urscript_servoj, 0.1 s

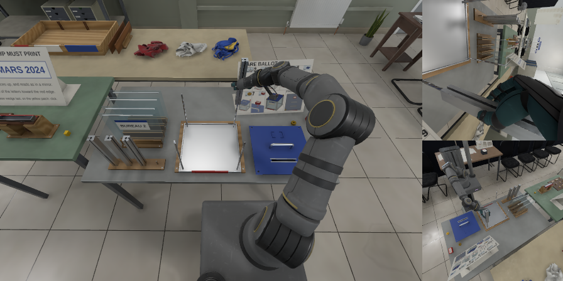R joints 33 43 34 80 37 40 -151, 647 28 305, 73 3 -69, -11 99 -8, 20, tips 17 22 104, 18 55 106, 3 53 104. Torso joints 580. Base. Head 0 56. Camera 11 158 820, 56 0 -83, 0 -100 0
servoj([0.5708, 0.7424, 0.5940, 1.3928, 0.6533, 0.7060, -2.6305])
rq_move(193)
set_thumb([0.017, 0.022, 0.104])
set_index([0.018, 0.055, 0.106])
set_middle([0.003, 0.053, 0.104])
set_torso([0.580])
set_base([0.000, 0.000, 0.0000])
set_head([-0.0009, 0.9779])

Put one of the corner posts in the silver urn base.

servoj([0.5922, 0.8415, 0.6200, 1.4290, 0.6688, 0.6198, -2.7395])
rq_move(239)
set_thumb([0.017, 0.046, 0.095])
set_index([0.017, 0.040, 0.100])
set_middle([0.004, 0.045, 0.101])
